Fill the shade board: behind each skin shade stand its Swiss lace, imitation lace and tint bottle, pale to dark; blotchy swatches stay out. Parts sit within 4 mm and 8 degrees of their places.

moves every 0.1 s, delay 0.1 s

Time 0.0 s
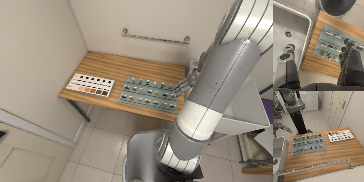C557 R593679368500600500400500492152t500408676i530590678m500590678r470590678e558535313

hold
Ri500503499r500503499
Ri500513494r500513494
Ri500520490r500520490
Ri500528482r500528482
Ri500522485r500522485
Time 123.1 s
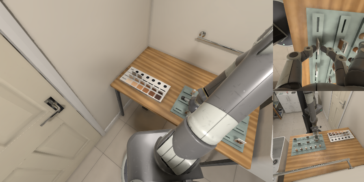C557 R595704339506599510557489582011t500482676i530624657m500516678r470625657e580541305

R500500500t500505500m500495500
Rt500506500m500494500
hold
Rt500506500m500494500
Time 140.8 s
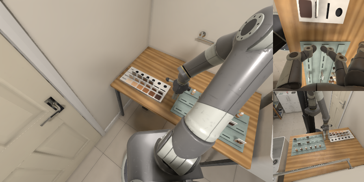C557 R578694364508599508557489582011t500482676i530624657m500516678r470625657e575539307

R543501458500500501500
R544501458
R545502457e522500465
R544502458500500500500
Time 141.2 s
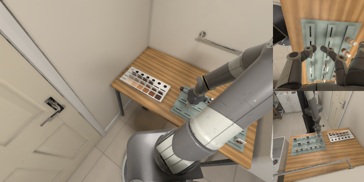C557 R597694345507599509556489582011t500482676i530624657m500516678r470625657e584538292

R543502458
R542503459500500500500
R536504465
R530504472
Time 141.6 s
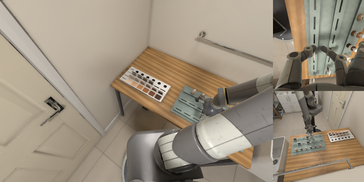C557 R616695327506599510556488582011t500482676i530624657m500516678r470625657e593539277

R520506481
R511507489
R505504495
hold
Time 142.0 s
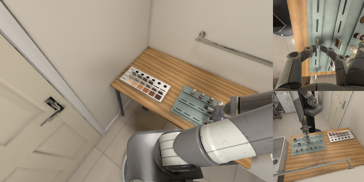C557 R624698319506599510556489582011t500482676i530624657m500516678r470625657e596542273

hold
hold
R499506501
R499512501
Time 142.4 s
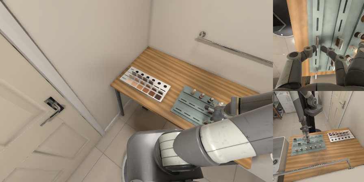C557 R624698319507599509556488582011t500482676i530624657m500516678r470625657e597542274

R500514500
R500513500
R500508500
R500502500
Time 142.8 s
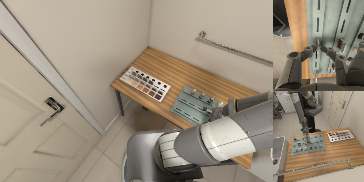C557 R624704319506599509556489582011t500482676i530624657m500516678r470625657e599545278

hold
hold
Rt500505500m500495500
Rt500506500m500494500
